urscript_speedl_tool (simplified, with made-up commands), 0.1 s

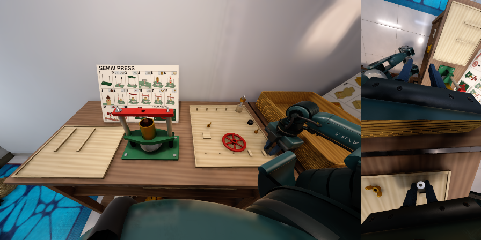R 387 445 300, 1 100 0, 17 0 -99, 21. L -368 164 78, 0 100 0, 1 0 100, 42. Base. Head -24 42. Camera 465, 0 67 74, 100 0 0

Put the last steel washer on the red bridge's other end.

right: speedl(in_tool([-0.019, -0.003, -0.100, 0.00, 0.00, -0.09]), a=5)
right: rq_move(213)
left: speedl(in_tool([0.000, 0.000, 0.000, 0.00, 0.00, 0.00]), a=5)
left: rq_move(158)
set_base([0.000, 0.000, 0.00])
set_head([0.00, 0.00])
